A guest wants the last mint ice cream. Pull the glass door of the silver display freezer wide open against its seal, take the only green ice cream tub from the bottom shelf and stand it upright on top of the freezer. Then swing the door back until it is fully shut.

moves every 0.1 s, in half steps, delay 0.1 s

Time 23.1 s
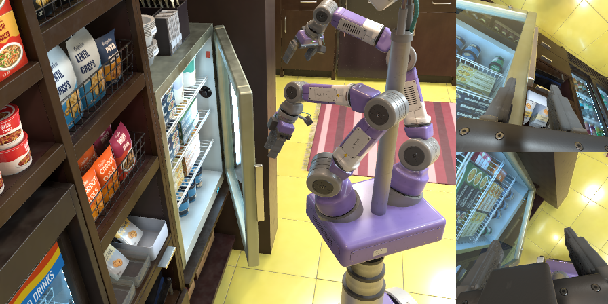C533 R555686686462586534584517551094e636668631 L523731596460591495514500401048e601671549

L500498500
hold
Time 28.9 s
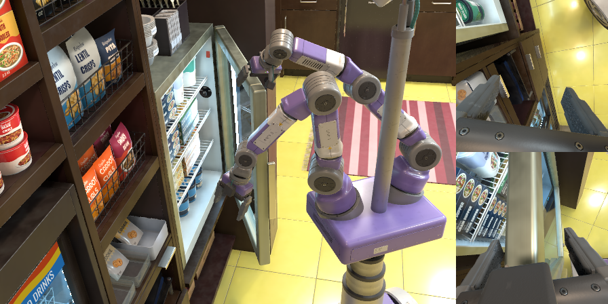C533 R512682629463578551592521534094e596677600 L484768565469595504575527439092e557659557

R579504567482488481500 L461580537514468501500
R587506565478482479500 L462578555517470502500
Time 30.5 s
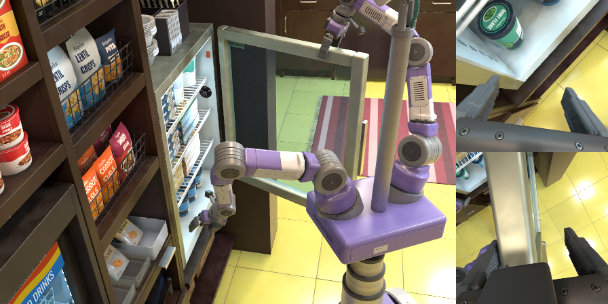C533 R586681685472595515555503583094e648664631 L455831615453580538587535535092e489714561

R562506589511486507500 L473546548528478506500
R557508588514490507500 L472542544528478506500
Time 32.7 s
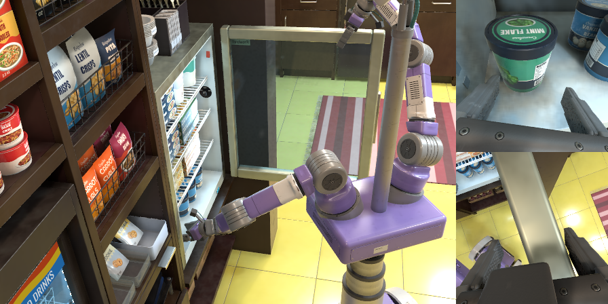C533 R605684718461589525543494590094e652673645 L427853636418545536545510589092e493772565

L461504503512484505500
L463502505509488505500
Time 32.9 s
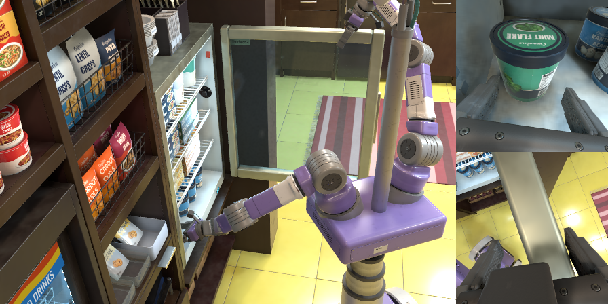C533 R605684718461589525543494590094e652673645 L423854636416542534540508591092e495776568

L464498504509490505500
L470498504508490504500
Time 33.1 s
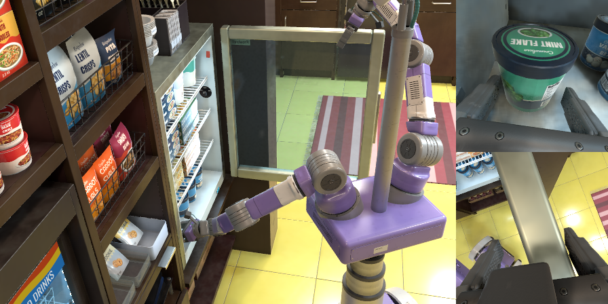C533 R605684718461589525543494590094e652673645 L418854636413538531535505594092e496778572

L475496505507492502500
L481498505505494503500
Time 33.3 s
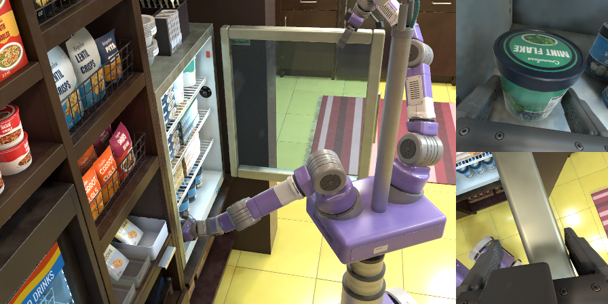C533 R605684718461589525543494590094e652673645 L415854637411536529531502595092e497780575

L487498503503496503500
L494498502503498500500
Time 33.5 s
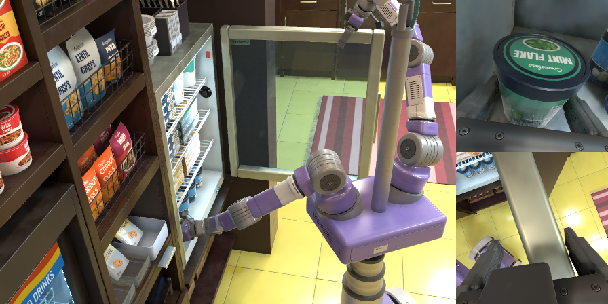C533 R605684718461589525543494590094e652673645 L413854637410535527530501596092e498781578

L497498500
hold
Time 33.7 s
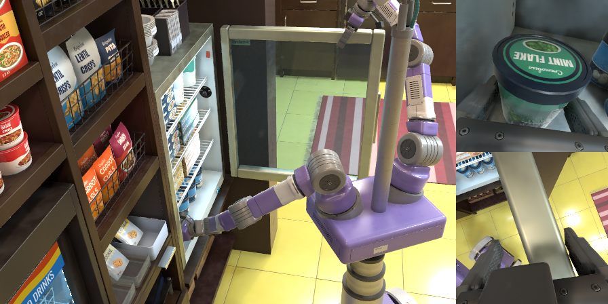C533 R605684718461589525543494590094e652673645 L412853637410534527529500596092e499782578

hold
L500500500500500500495
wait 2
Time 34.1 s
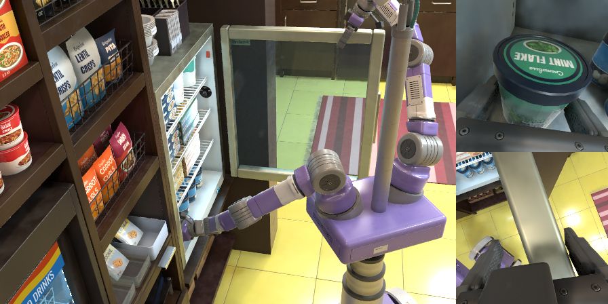C533 R605684718461589525543494590094e652673645 L412853637410534527529500596092e499782578

L500500500500500500495
hold
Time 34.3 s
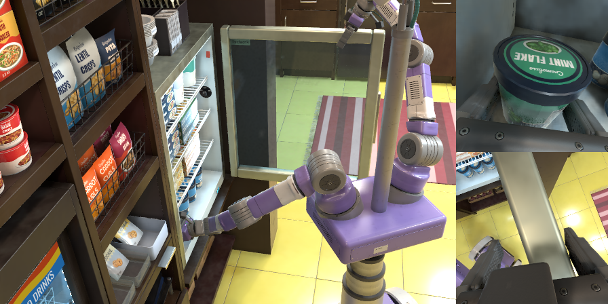C533 R605684718461589525543494590094e652673645 L412853637410534527529500596087e499782578

L500500500500500500495
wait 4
L503498500
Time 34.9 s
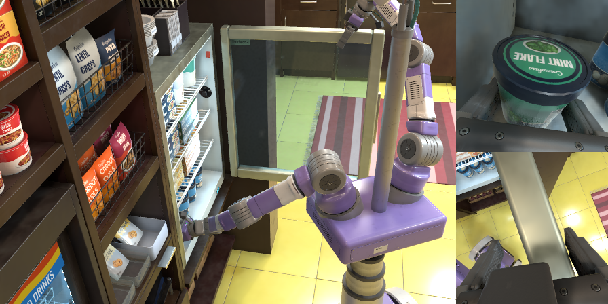C533 R605684718461589525543494590094e652673645 L412853637410534527529500596084e499782578

L508498501
L514494501
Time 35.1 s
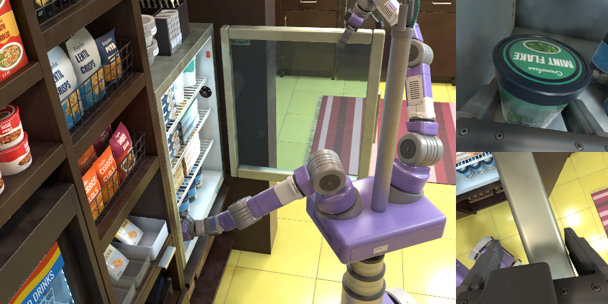C533 R605684718461589525543494590094e652673645 L413853637410535527529500596084e499782578

L520492499
L527490498
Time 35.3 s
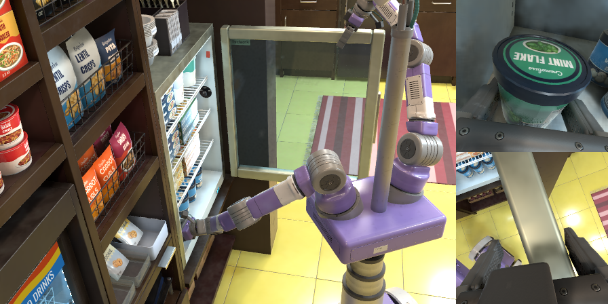C533 R605684718461589524543494590094e652673645 L415853638410535527529500596084e498781577

L532488497
L534488498
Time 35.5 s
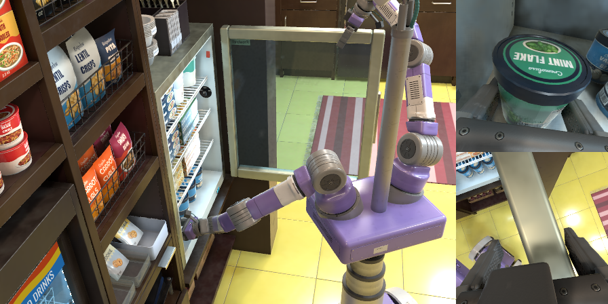C533 R605684718461589525543494590094e652673645 L418852637410535527529500596084e497780574

L538490499
L542490497
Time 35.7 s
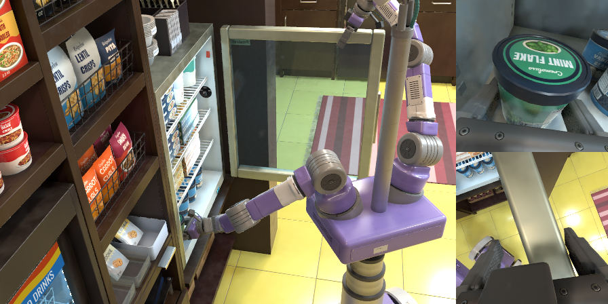C533 R605684718461589525543494590094e652673645 L421851637410535527529500596084e497779572

L544488497
L547486495
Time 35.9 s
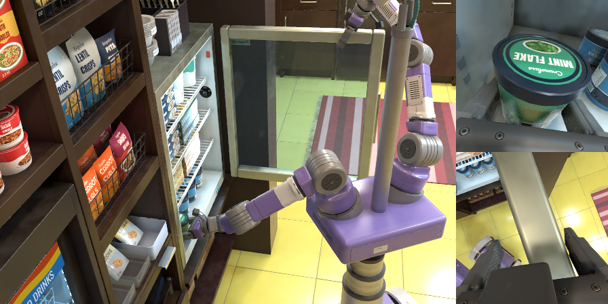C533 R605684718461589524543494590094e652673645 L427850637410535527529500596084e497779569

L553482495
L560474495498498501500e495488478
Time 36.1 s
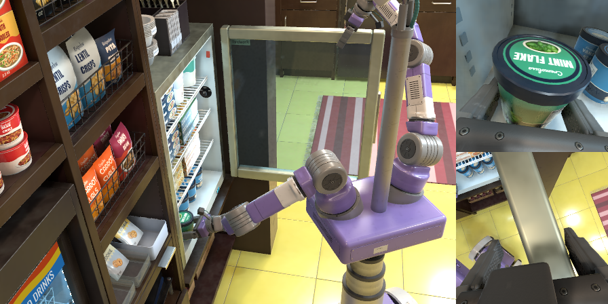C533 R605684718461589524543494590094e652673645 L431848637410535527529500596084e496778566

L564464496e493486479
L563444498500498500500e491478476
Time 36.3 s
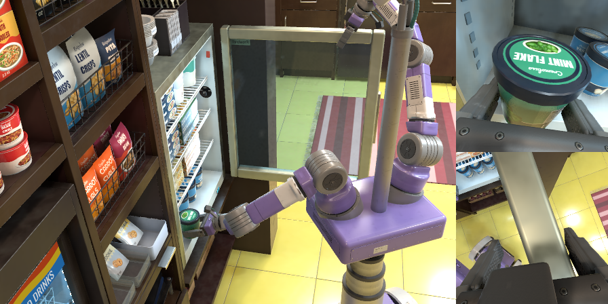C533 R605684718461589525543494590094e652673645 L438846636410535527528500596084e496777563

L558424499500496500500
L540406501
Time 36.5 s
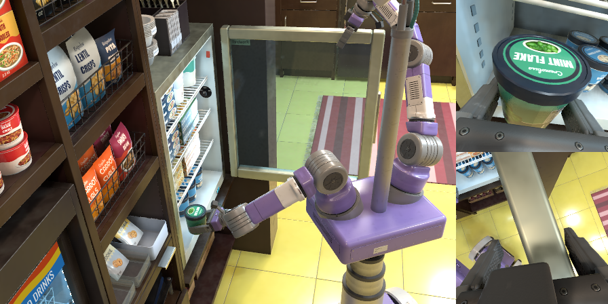C533 R605684718461589524543494590094e652673645 L446838635410535525527500596084e495775560

L522398505501498502500
L509394508
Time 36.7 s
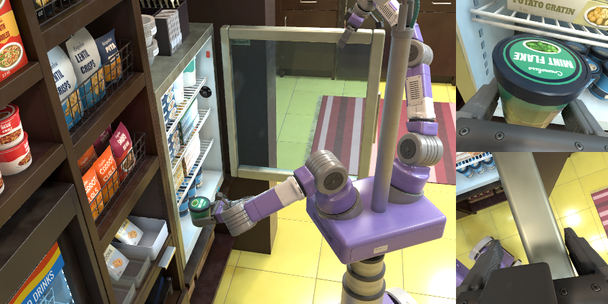C533 R605684718461589524543494590094e652673645 L450828635410535524526500596084e493770558

L505392509501498502500
L502390509
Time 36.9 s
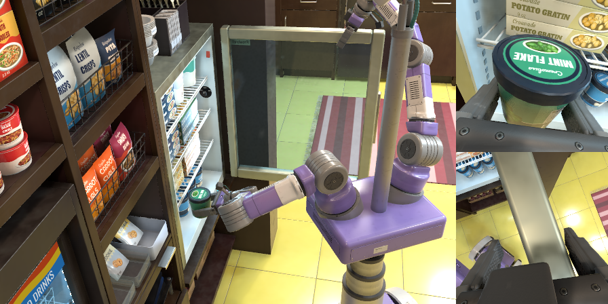C533 R605684718461589524543494590094e652673645 L451816636409535524526500597084e491764556

L499394506500498500500
L498408504
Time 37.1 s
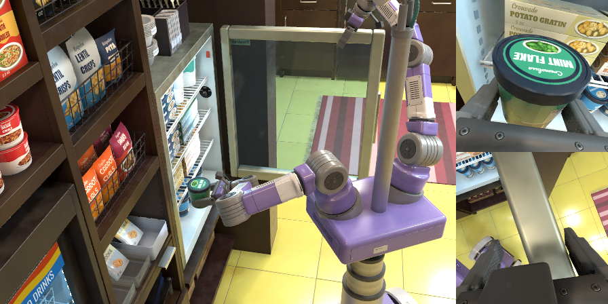C533 R605684718461589524543494590094e652673645 L452804637409535524525500597084e489758556

L501426504
L501448504
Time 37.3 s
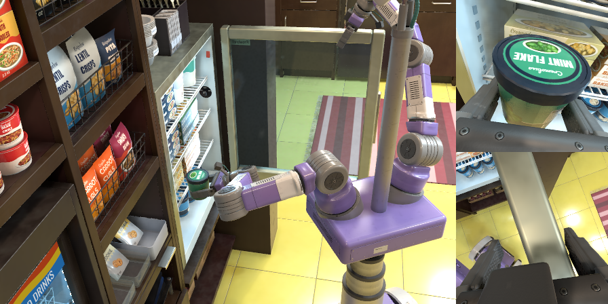C533 R605684718461589525543494590094e652673645 L452795637409535523525500597084e488751555

L501468502
L500484500
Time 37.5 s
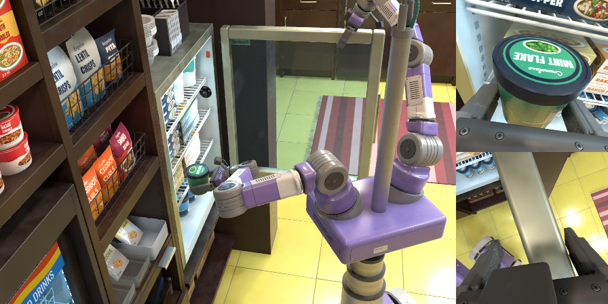C533 R605684718461589525543494590094e652673645 L452790638409535523525500597084e488748555

L500496500
hold
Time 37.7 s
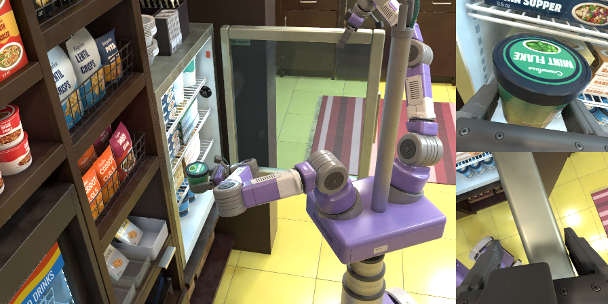C533 R605684718461589525543494590094e652673645 L452789638409535523525500597084e488746554

hold
L500484500501498502500
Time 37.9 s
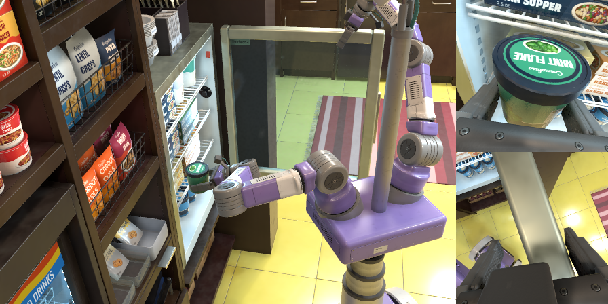C533 R605684718461589525543494590094e652673645 L452789638409535523525500597084e488747555

L500468503
L501442504
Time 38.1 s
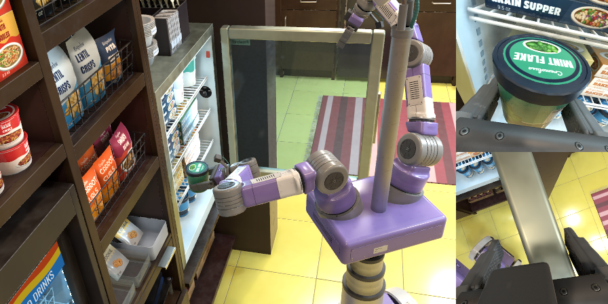C533 R605684718461589525543494590094e652673645 L452788638409534523524500597084e487746555

L501420504498498501500
L500404503
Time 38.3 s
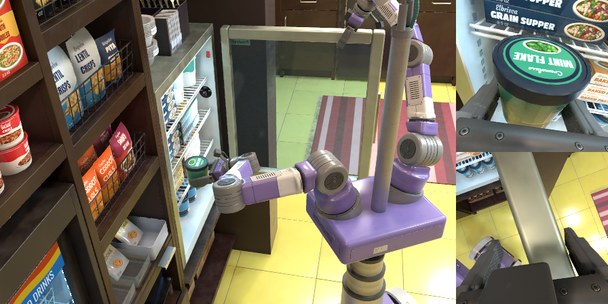C533 R605684718461589525543494590094e652673645 L452782638409534523524500597084e487743555

L503396503501498502500
L503392503501496502500
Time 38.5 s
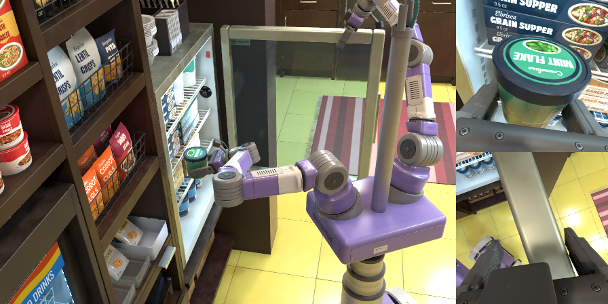C533 R605684718461589525543494590094e652673645 L452769639408534521523500597084e487736555

L504392502
L504394502
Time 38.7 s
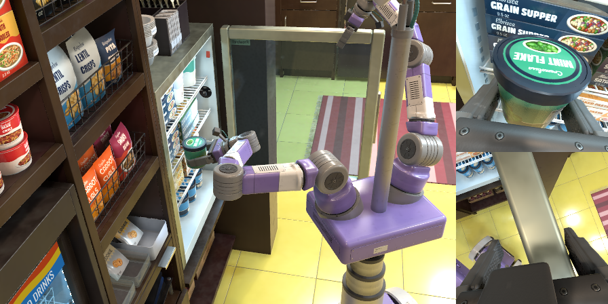C533 R605684718461589525543494590094e652673645 L452757639408534520521500598084e487729555

L504394499500498500500e510450500
L506394498
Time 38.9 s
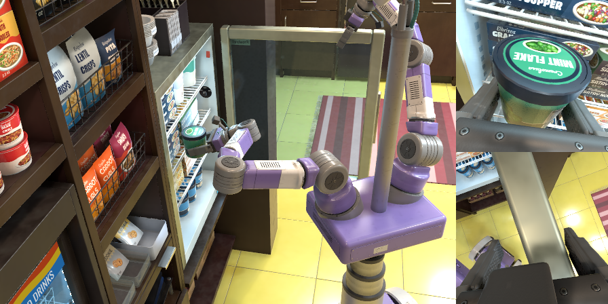C533 R605684718461589524543494590094e652673645 L453745639408534520521500598084e488723555

L507394496501498502500
L508394494500498503500
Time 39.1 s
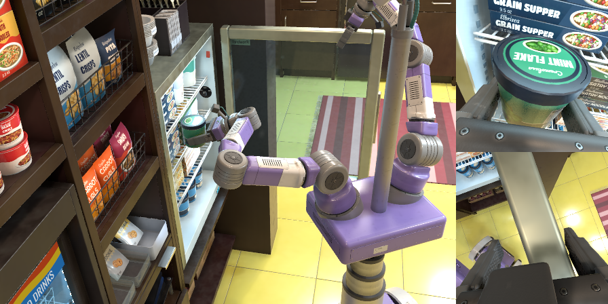C533 R605684718461589525543494590094e652673645 L453736639408534519521500598084e490718555

L508394494
L508394494
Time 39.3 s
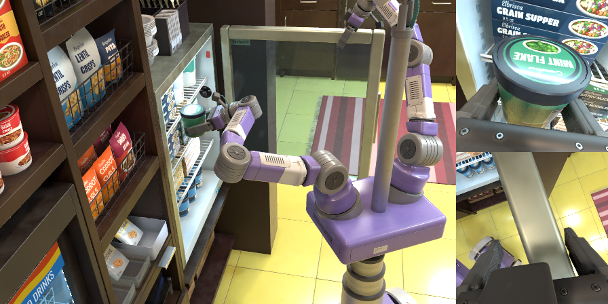C533 R605684718461589525543494590094e652673645 L454722638408534519520500598084e491712555

L508394491e526444497
L508394488e533436493
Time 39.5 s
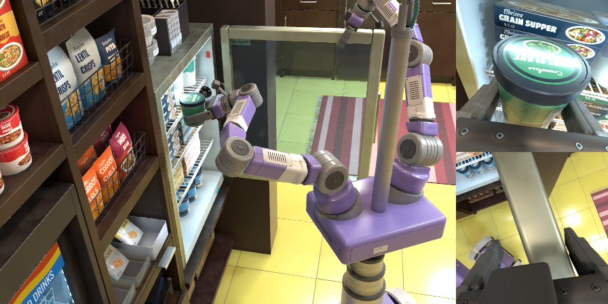C533 R605684718461589525543494590094e652673645 L455710637408534518520500598084e493706555

L508394488e530446499
L507394486e524458504
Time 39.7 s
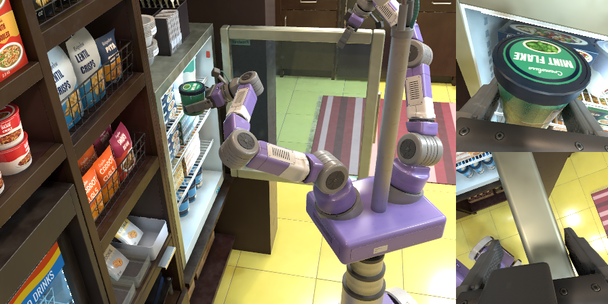C533 R605684718461589524543494590094e652673645 L456698636408534518520500598084e497699554

L504396483
L500396482
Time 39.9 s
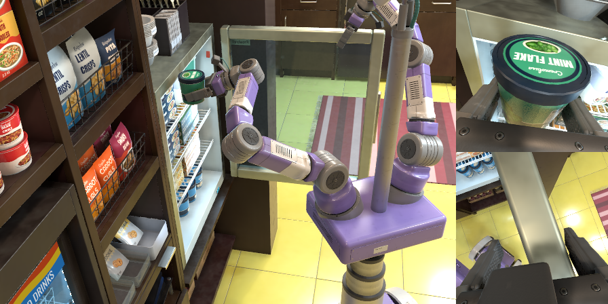C533 R605684718461589524543494590094e652673645 L457687634408534519520500598084e500695554

L496398480
L484400477
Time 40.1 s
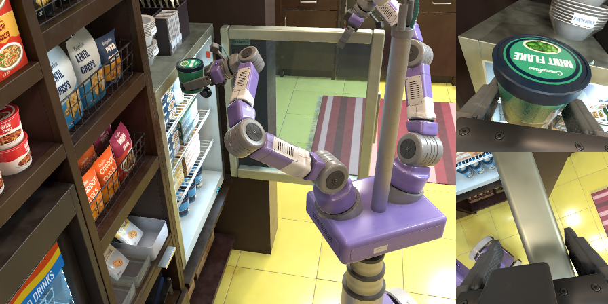C533 R605684718461589524543494590094e652673645 L457678633408534518520500598084e502691555

L467408475
L438428476501500502500
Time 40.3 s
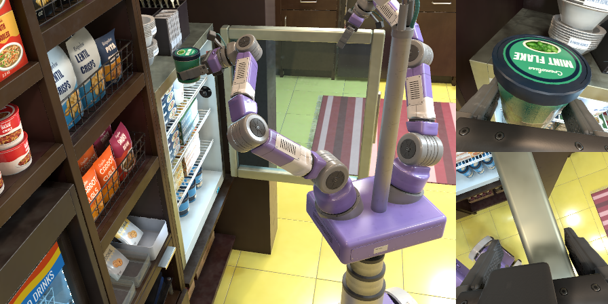C533 R605684718461589524543494590094e652673645 L454665630408534518520500598084e504687556

L416452476501502502500
L404476478
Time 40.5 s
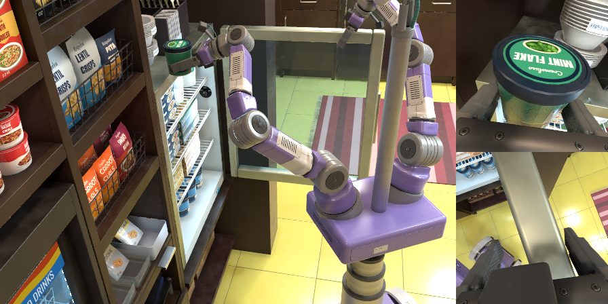C533 R605684718461589525543494590094e652673645 L446658627408534519520500598084e506685558

L401494480501502502500
L407510488501504502500
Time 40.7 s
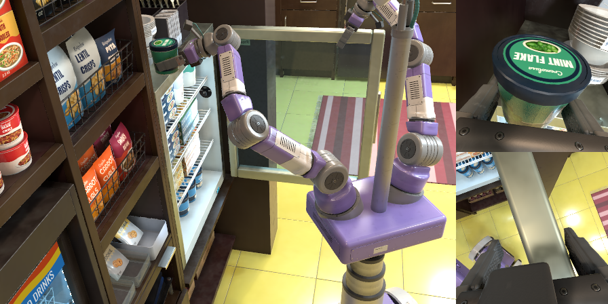C533 R605684718461589525543494590094e652673645 L438656625408534520521500598084e505686559

L421522495500504503500
L439528501500504503500
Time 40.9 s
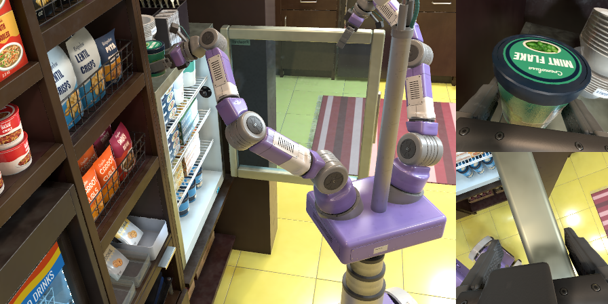C533 R605684718461589525543494590094e652673645 L428657623408534521522500598084e503688561

L457530504
L477526503500502500500
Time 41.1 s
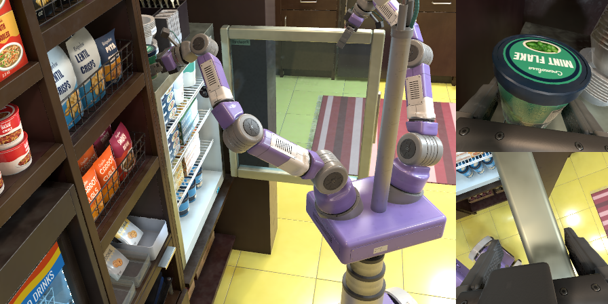C533 R605684718461589525543494590094e652673645 L419661623408534522524500597084e501691561

L493518504
L500510503
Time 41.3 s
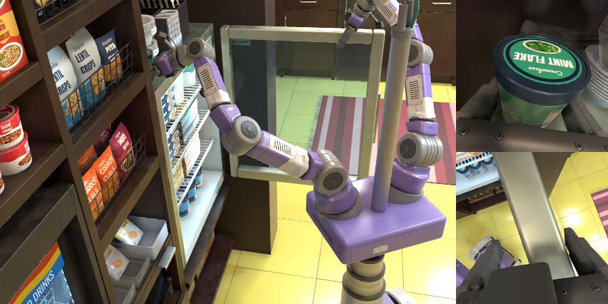C533 R605684718461589525543494590094e652673645 L417663624409534523524500597084e500693561

L500506500500500500510
L500502500
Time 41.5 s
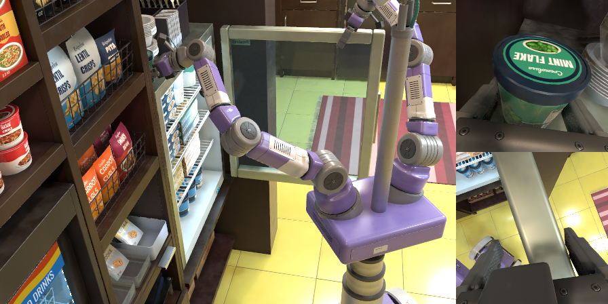C533 R605684718461589525543494590094e652673645 L417664624409534523525500597084e499693561

hold
hold
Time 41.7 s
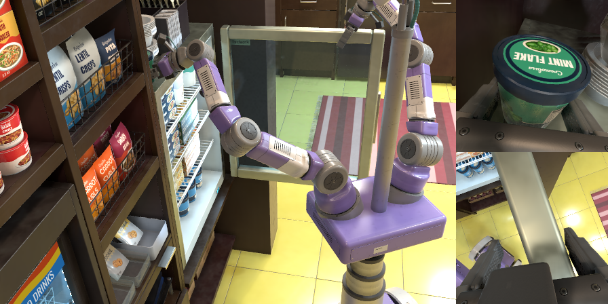C533 R605684718461589525543494590094e652673645 L417664624409534523524500597084e499693561

hold
hold
